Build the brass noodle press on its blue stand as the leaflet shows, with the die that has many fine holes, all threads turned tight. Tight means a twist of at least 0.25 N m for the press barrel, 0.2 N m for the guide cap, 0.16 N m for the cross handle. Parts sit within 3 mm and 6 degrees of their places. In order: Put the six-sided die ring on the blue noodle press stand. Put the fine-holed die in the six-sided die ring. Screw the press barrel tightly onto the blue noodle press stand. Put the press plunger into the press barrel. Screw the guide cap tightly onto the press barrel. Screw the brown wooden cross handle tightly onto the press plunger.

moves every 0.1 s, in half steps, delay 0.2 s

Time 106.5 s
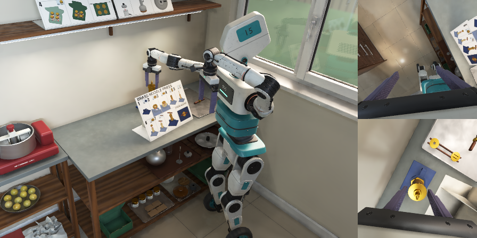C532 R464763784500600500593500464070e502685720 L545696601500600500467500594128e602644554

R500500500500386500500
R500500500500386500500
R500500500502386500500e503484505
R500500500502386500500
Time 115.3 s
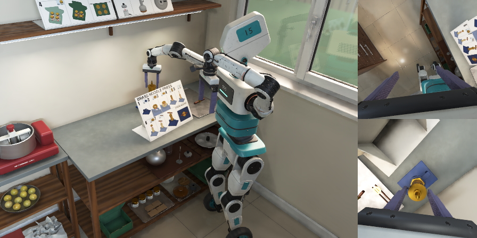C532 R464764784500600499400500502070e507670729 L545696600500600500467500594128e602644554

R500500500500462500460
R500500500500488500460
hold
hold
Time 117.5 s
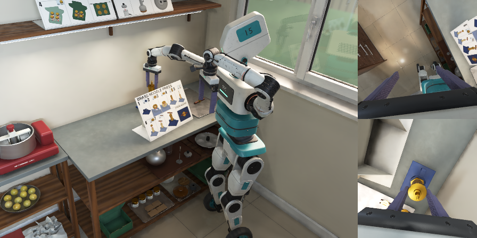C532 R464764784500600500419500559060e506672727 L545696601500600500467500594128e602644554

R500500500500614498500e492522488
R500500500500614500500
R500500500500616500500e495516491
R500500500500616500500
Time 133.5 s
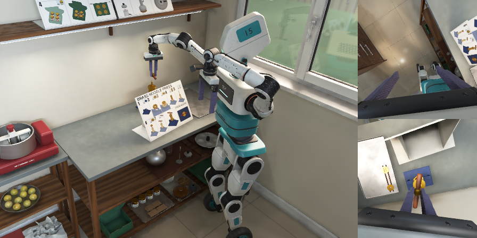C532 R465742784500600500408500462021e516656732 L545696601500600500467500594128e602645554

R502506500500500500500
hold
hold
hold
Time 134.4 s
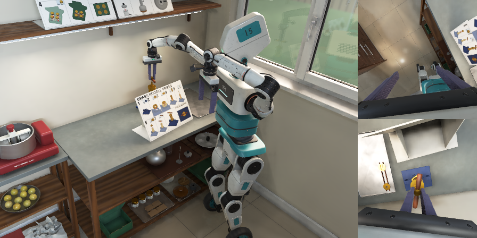C532 R464747784499600500409500459021e514658732 L545696600500600500467500594128e602645554

R500506500
R500504500
R500506500
R500508500
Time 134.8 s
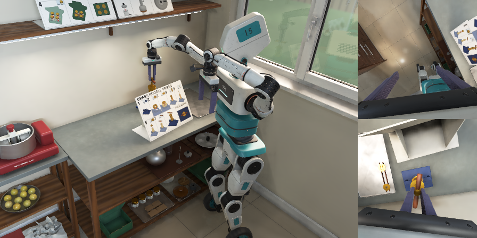C532 R464749784500600500409501459021e514659732 L545696601500600500467500594128e602645554

R500510500
R500508498
R500506500
R500502500
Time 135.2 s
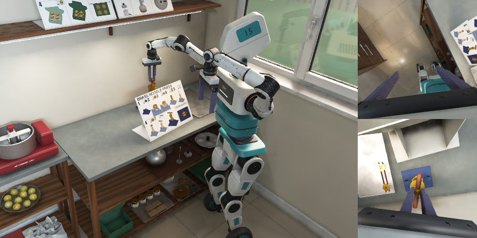C532 R464750784500600500409501459021e513660732 L545696601500600500467500594128e602645554

hold
hold
R500504500500526500500
R500506500500556500500e493508491
R500508500500584500500e484522477
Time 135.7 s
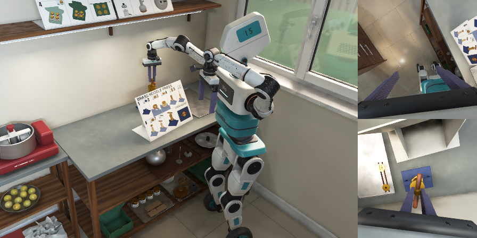C532 R464751784500600500409500459021e513660732 L545696600500600500467500594128e602645554

R500510500500606500500
R500512500500614498500
R500512500500616498500
R500512500500616500500e486526485
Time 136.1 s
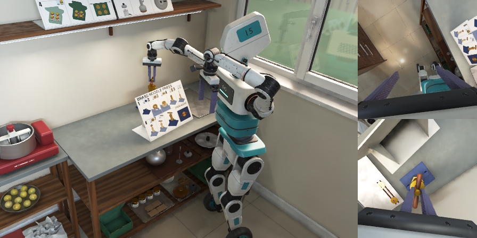C532 R464751784500600500402500518021e510664728 L546696600500600500467500594128e602645554

R500512500498616500500e490522490
R500512500498616500500e490524490
R498512500498616498500e492524490
R500512500498616498500e491524492
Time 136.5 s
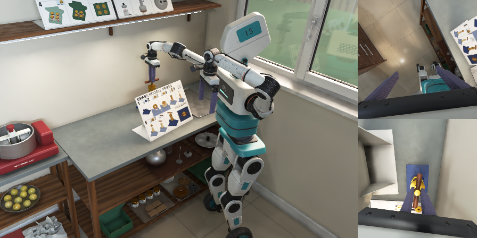C532 R464751784500600500450500587021e507669725 L546696600500600500467500594128e602645554

R500512500498616500500e491522492
R500512500498616500500e491524492
R498512500498616498500e493524493
R498510500498616498500e493522495
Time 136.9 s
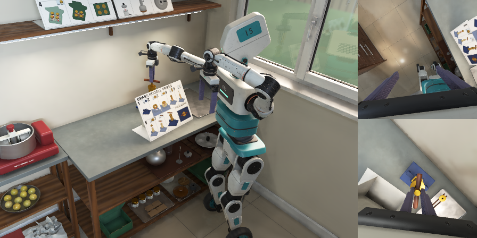C532 R464751784500600500535500594021e506673723 L546696600500600500467500594128e602645554

R500510500498616500500e493522495
R500510500498616500500e495520495
R500512500500616500500e495518493
R500510500500616500500e495516493
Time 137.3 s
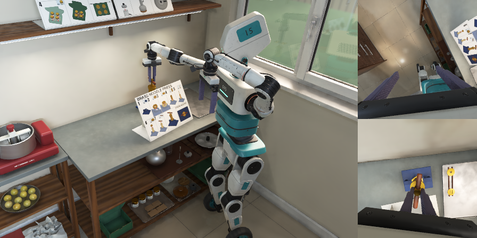C532 R464751784500600500594500534021e504677721 L546696600500600500467500594128e602644554

R500510500498616500500e494520497
R498510500498616500500e496516497
R498510500500616500500e497514495
R500510500500616500500e495520495
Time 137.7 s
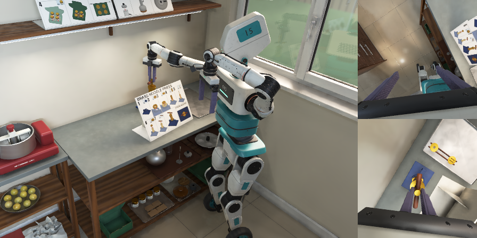C532 R464751784500600500586500449021e503681720 L546696600500600500467500594128e602644554

R500510502500616500500e497516495
R500510502500616500500e496514497
R500510500500612500500e496514497
R500510500500594500500e496514499
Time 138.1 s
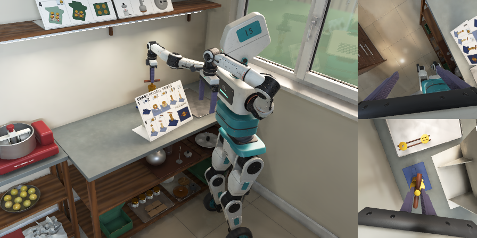C532 R464751784500600500516500401021e503683719 L546696600500600500467500594128e602645554

R500510500500570500500e496512499
R500510500500538500500e498506498
hold
hold
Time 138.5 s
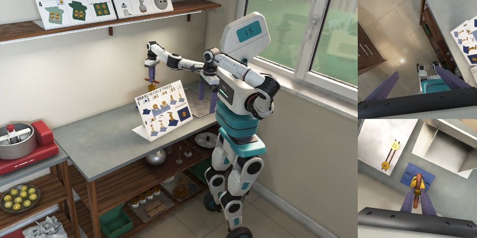C532 R464751784500600501449500414021e502685719 L546696600500600500467500594128e602644554

hold
R500506500
R500502500500502498512
R500500500
R500500500500500500500
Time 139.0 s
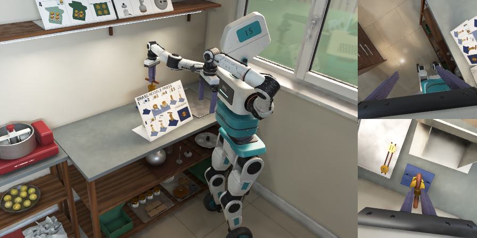C532 R464751784499600501444500417021e502685719 L546696600500600500467500594128e602645554

hold
hold
hold
R500498500
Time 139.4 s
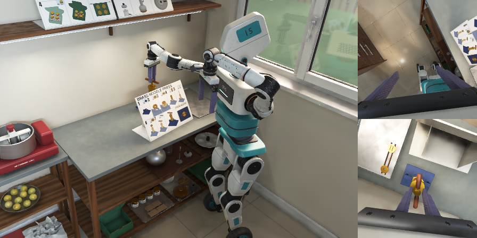C532 R464751784500600501444500417033e502685719 L545696601500600500467500594128e602645554

R500480500
R500462500500496500500
R500472500500474500500
R500492500500448500500
R500502502500422500500e501490504
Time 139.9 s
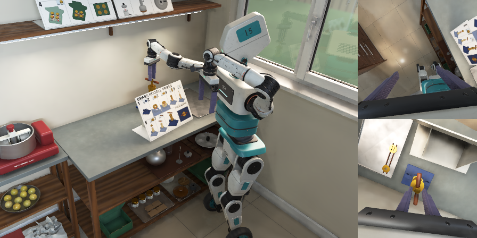C532 R464746784500600501447500415033e503683719 L545696600500600500467500594128e602645554

R500502500500402500500
R500500500500394500500e504486503
R500500500500392500500
R500500500500390500500
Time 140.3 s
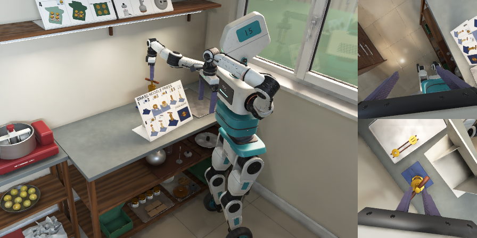C532 R464746784499600501508501400033e503681719 L545696601500600500467500594128e602644554

R500500498500390500500e503484505
R500500500500392500500
R500500500500392500500e505484505
R500500500500390500500
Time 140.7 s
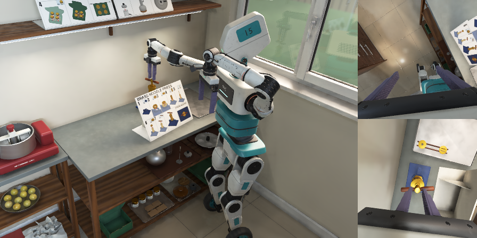C532 R464746784499600500579501439033e504678720 L545696601500600500467500594128e602644554

R500500500500390500500e505486505
R502500500502392500500
R500500500500392500500e507484505
R500500500500392500500
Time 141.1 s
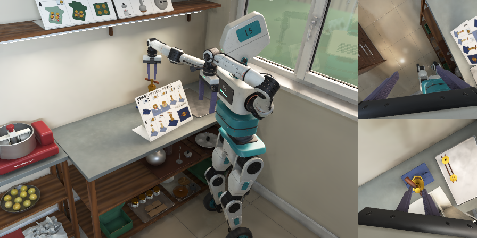C532 R463746784499600499598501517033e505675721 L545696601500600500467500594128e602644554

R500500502500392500500e509482508
R500500500502390500500
R500500500502390500500e507482505
R500500498500392500500
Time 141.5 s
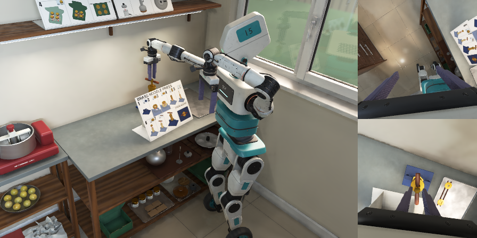C532 R464746784500600499554501584033e506672723 L545696601500600500467500594128e602645554

R500500500500392500500e508482510
R500500500500392500500
R500500500500392500500e510480510
R500500502502390500500
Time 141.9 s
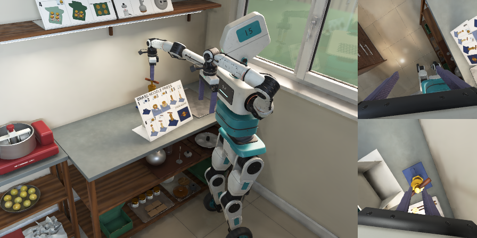C532 R464746784500600499474501597033e508668724 L545696601500600500467500594128e602645554

R500500500502394500500e512478512
R500498500500412500500
R500500500500436500500
R500506500500464500500
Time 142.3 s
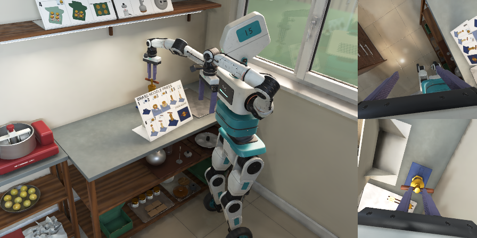C532 R464746784501600500412500548033e510663727 L545696600500600500467500594128e602645554

R500512500500488500467
hold
hold
hold
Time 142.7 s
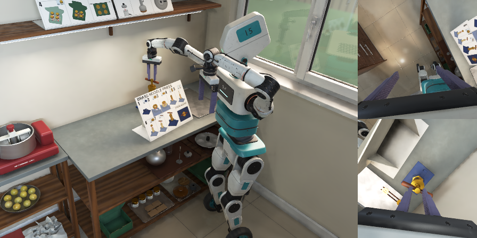C532 R464748784501600500404501527030e511662728 L545696600500600500467500594128e602645554

R500502500500506500500
R500506500500526500500
R500510500500552500500
R500514500500580500500e492516490
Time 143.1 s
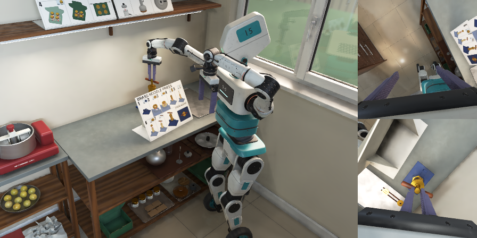C532 R464748784501600500405500531021e511663728 L545696600500600500467500594128e602645554

R500520500500600500500e490520490
R500520500500608500500e488522488
R500520500498610500500
R500520500498610500500
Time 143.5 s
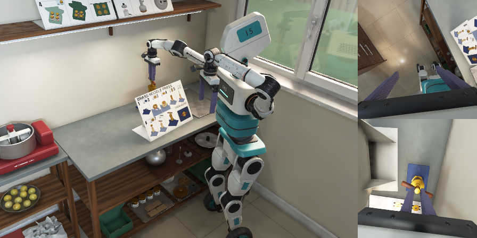C532 R464748784500600500442500581021e509666726 L546696600500600500467500594128e602645554

R500520500498610498500e488528490
R500520500498610498500e489526494
R500520500498610500500e491522492
R500520500498612500500e491524494
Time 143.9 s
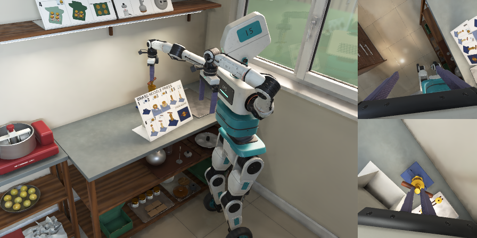C532 R464748784500600500520500598021e507670723 L546696600500600500467500594128e602644554

R500520500498612500500e489526496
R500520500496610499500e490524496
R500520500496610499500e492522497
R500520502498610500500e492522497
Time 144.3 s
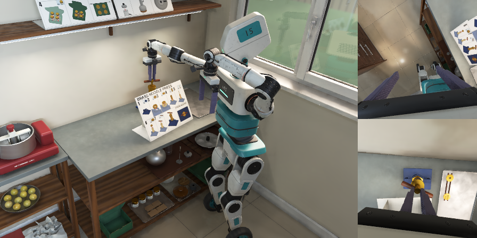C532 R464748784500600501586500551021e505674721 L546696600500600500467500594128e602645554

R498520502498610500500e495522495
R500520502498612500500e495520495
R500520502498612500500e495520495
R500520502498610500500e495520495
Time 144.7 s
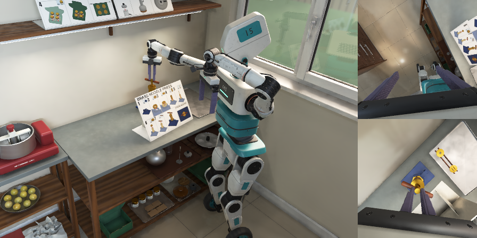C532 R464748784500600500596500471021e504677721 L546696600500600500467500594128e602645554

R500520502500610500500e495518495
R500520502500610500500
R500520502498610500500
R500520502498610498500e497520495
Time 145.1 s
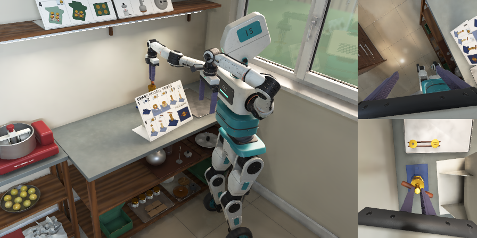C532 R464748784499600500543501410021e503680720 L546696600500600500467500594128e602645554

R502520500498608498500e497516495
R502520500498590498500e496518497
R500520500498568498500e498514498
R500520500498538498500
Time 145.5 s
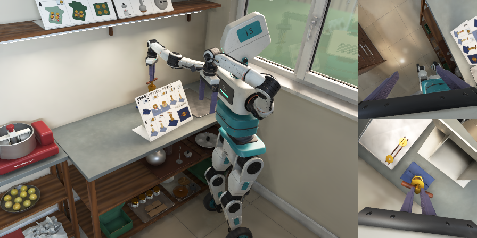C532 R464748784499600501465500406021e503683719 L546696600500600500467500594128e602644554

hold
hold
R500510500
R500502500498502500512
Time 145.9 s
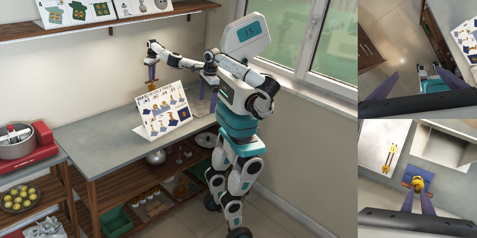C532 R464748784499600501445501417021e503683719 L546696600500600500467500594128e602645554

hold
R502500498500500500500
hold
hold
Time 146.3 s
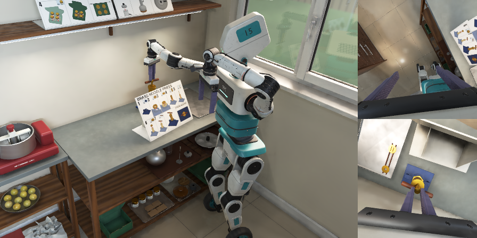C532 R464748784500600500444500417026e503683719 L545696601500600500467500594128e602645554

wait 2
R500494500
R500490500500496500500
R500492502500474500500
R498496502500448500500
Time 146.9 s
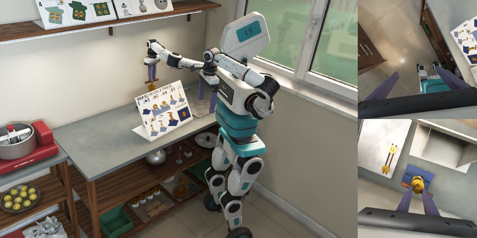C532 R464747784500600501444500417033e503683719 L545696601500600500467500594128e602645554

R500500500500422500500e502490502
R500500500500402500500
R500500498500392500500e504484503
R500500500500392500500
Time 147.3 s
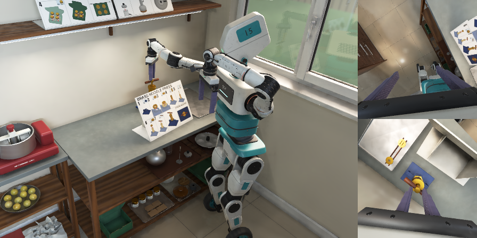C532 R464746784500600501478500402033e503682719 L545696601500600500467500594128e602645554

R500500500500392500500
R500500500500390500500e504488503
R500500500500390500500
R500500500500392500500e505484505
